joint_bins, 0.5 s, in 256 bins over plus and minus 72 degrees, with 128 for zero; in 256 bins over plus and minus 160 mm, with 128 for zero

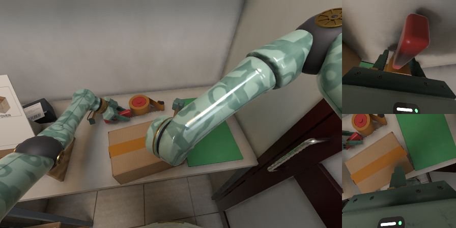R joints 104 5 -115 124 88 -98 -24, 363 -1 200, 50 0 -87, 1 -100 1, 0. L joints 49 16 -17 34 86 -79 -59, 609 235 21, 27 -56 -78, 90 43 0, 55. Torso joints 406. Base. Head 0 50. Camera 121 0 618, 64 0 -77, 0 -100 0

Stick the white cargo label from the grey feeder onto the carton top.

128 128 128 128 128 128 128 0 122 134 127 158 130 114 156 127 128 128 128 128 128 128
